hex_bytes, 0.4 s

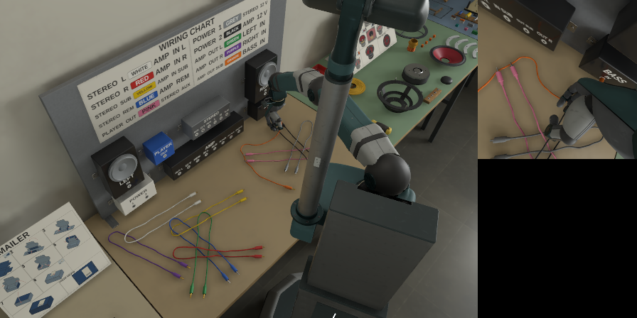R 161 1243 1188, 32 76 -57, -38 66 65, 11, tips 18 28 107, 17 66 108, 6 43 74. Base. Camera 1326, 0 77 64, 100 0 0

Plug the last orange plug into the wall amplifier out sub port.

8F36E28ED9D5556385E1D800800800800800800800800800800800800
